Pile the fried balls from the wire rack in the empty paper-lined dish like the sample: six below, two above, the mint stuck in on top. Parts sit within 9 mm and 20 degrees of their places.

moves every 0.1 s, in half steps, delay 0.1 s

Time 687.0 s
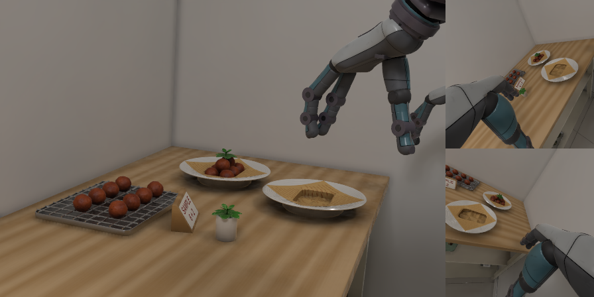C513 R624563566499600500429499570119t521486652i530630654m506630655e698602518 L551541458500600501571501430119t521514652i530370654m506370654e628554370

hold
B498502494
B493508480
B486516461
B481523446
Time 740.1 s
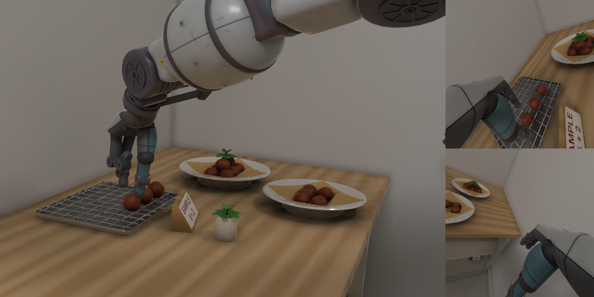C513 R644563570499600500449499586119t521486652i530630654m506630655e704602504 L461583520500600500558500418026t521474654i522410655m509445593e551486426

L500522500t500495500i500506500
L500512500t500495500i500506500
L500506500t500495500i501506500
Lt500500499i501506500
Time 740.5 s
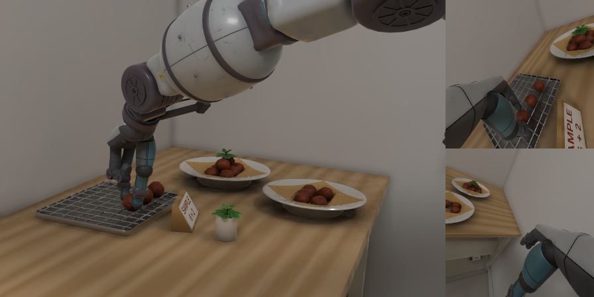C513 R644563570499600500449499586119t521486652i530630654m506630655e704602504 L461588520500600500558500418017t521468654i523417655m509445593e551488429

Lt500497499i500503499m500500499
Lt500496499i500503499m500500496
hold
Lt501495499i501503499m500500496
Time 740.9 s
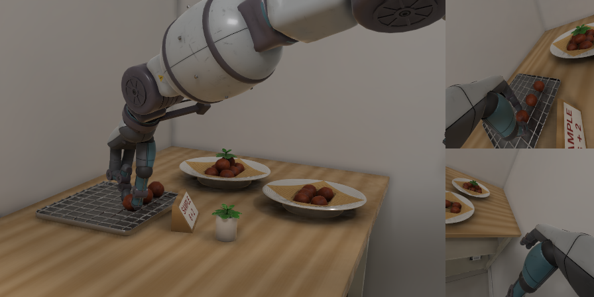C513 R643563570499600500449499586119t521486652i530630654m506630655e704602504 L461588521500600500558500418015t521468653i523419655m509445591e551488429

Lm500500497
Lm500500497
L500498500
L500488500
L501474501
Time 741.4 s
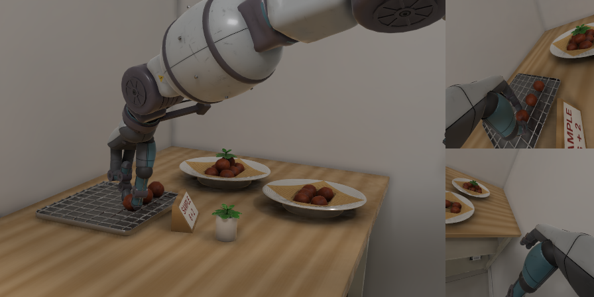C513 R644563570499600500449499586119t521486652i530630654m506630655e704602504 L461588520500600500558500418014t521466653i524419655m509445586e551488429

L504454501501502499500
L513440504
L542440512499502499500
L575450522496504499500e516504448
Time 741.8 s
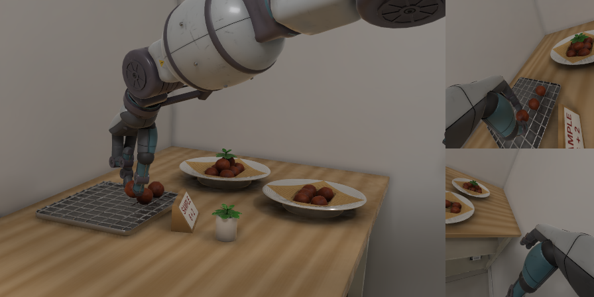C513 R643563570499600500449499586119t521486652i530630654m506630655e703602504 L462580521500600500557500418014t521466653i524419655m509445586e552486425

L594464528496506499500
L599476530497506497500
L601486533496504496500
L603490531496504496500
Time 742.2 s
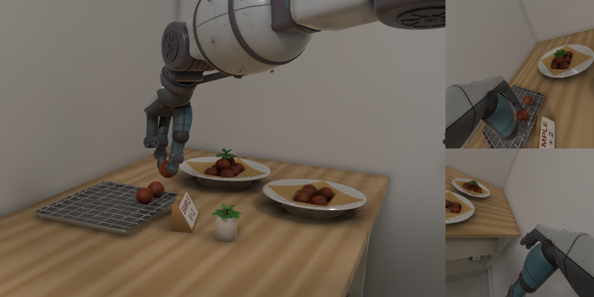C513 R644563570499600500449499586119t521486652i530630654m506630655e704602504 L480572526500600498554498416014t522466653i524419655m509445586e555488414

L603492531496506496500
L603496531497506497500
L603496531497506497500
L603500531496506496500
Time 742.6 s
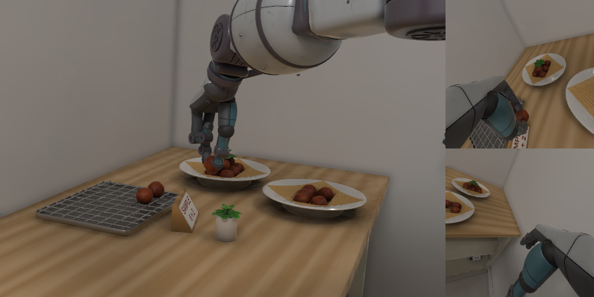C513 R644563570499600500449499586119t521486652i530630654m506630655e704602504 L501570532502600495552495414014t522466653i524419655m509445586e557491409

L603502531
L603502531497504497500
L603506531497506497500
L603508531496506496500e490480521
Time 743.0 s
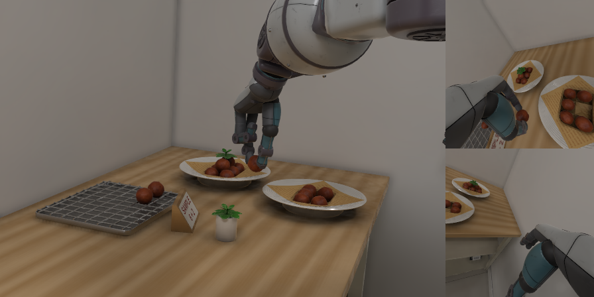C513 R643563570499600500449499586119t521486652i530630654m506630655e704602504 L522570538503600493549492413013t522466653i524419655m509445586e557491409

L603512531496506496500
L600514531496506496500
L586516528497506497500
L572520522497504497500
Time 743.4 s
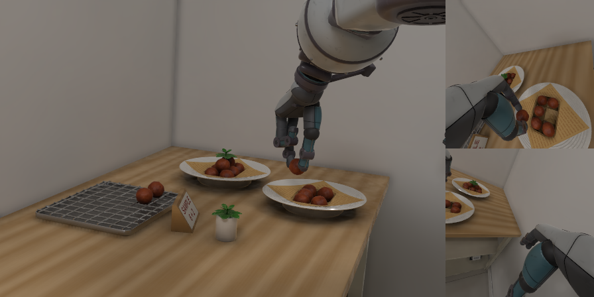C513 R643563570499600500449499586119t521486652i530630654m506630655e703602504 L544572545504599490545489411013t522466653i524419655m509445586e555486415

L552522516497504497500
L535520510
L518518505500502497500
L507510502
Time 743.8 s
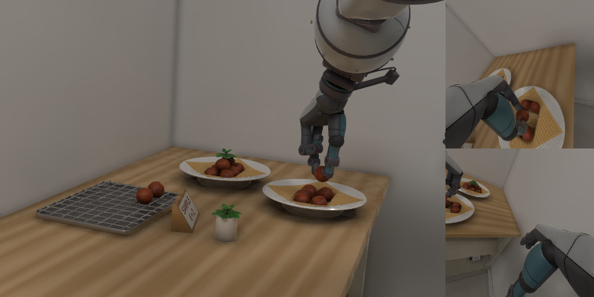C513 R644563570499600500449499586119t521486652i530630654m506630655e704602504 L556576548505599487542487410013t522466653i524419655m509445586e553480423

hold
L500502500
hold
L500500500
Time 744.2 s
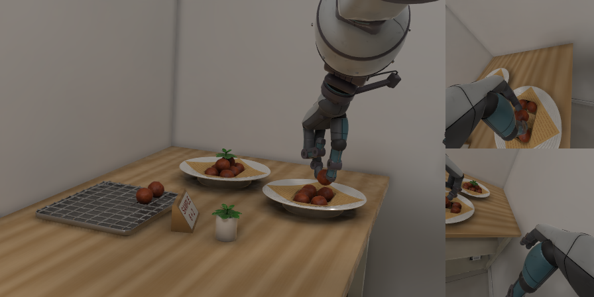C513 R643563570499600500449499586119t521486652i530630654m506630655e703602504 L556578548506599488542486410013t522466653i524419655m509445586e553480424

hold
hold
L500518500
L500536503
L500542503
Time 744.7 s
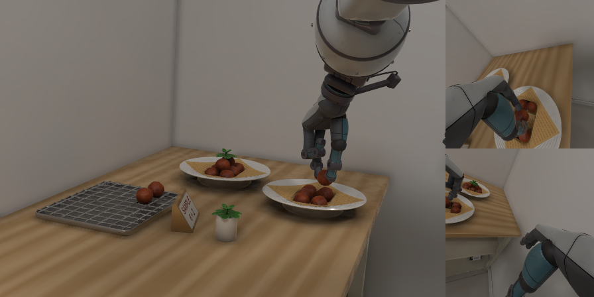C513 R644563570499600500449499586119t521486652i530630654m506630655e703602504 L556579549506599488542487410013t522466653i524419655m509445586e552480424

L499534501
L499524499
L501516499
L500508500
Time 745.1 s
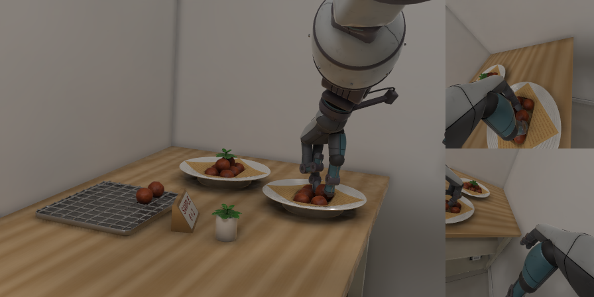C513 R643563570499600500449499586119t521486652i530630654m506630655e704602504 L556586549506599487542486410013t522466653i524419655m509445586e552480428

hold
hold
hold
Lt501498500i500502500
L500502500t499500500i500501500
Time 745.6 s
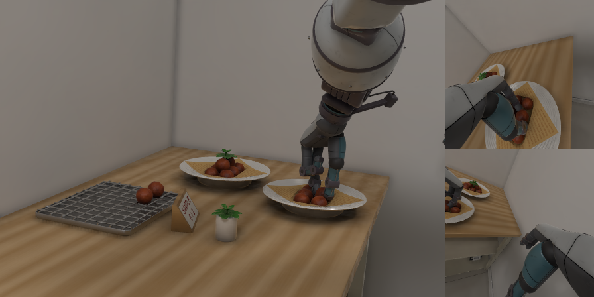C513 R644563570499600500449499586119t521486652i530630654m506630655e703602504 L556587549506599488542486410013t522466653i524419655m509445586e551480429

Lt500501500i500499500
Lt500501500
L500498500t500501500i500498500
L500494500t500501500
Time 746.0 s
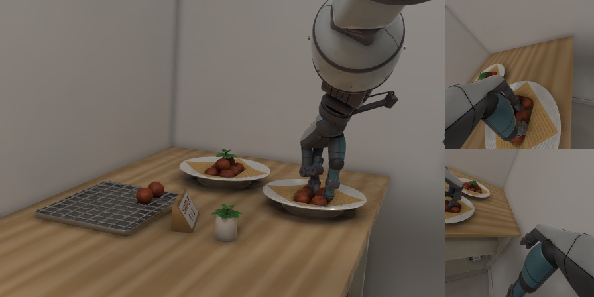C513 R644563570499600500449499586119t521486652i530630654m506630655e704602504 L556588549506599488542486410015t521467653i524418655m509445586e551480429

L500490500t500505500i499495500
L500484500t500509500i498491500m500500503
L499472499i498491500m500500505
L490460498t500505500m500500505e506504477
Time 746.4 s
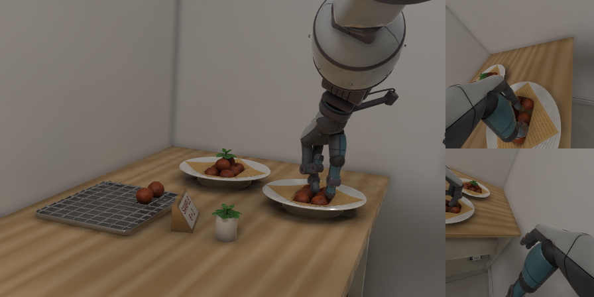C513 R644563570499600500449499586119t521486652i530630654m506630655e704602504 L556586549506599488542486410023t521472653i523413655m509445586e552480428

L466454494m500500504e507512470
L439454489
L413462485501498501500t500501500
L397474480503494503500
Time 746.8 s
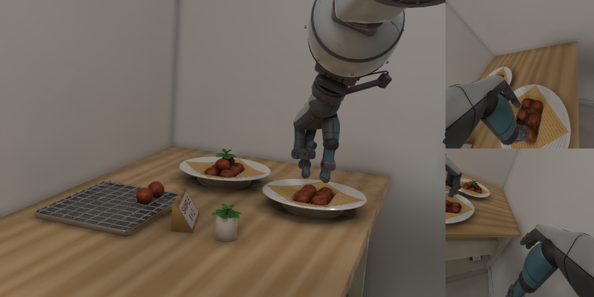C513 R644563570499600500449499586119t521486652i530630654m506630655e704602504 L550577548506599488542487410030t521477653i521407655m509446592e553481422

L387482479503494503500
L386488477503494503500
L384490479504494504500
L386496477504494504500
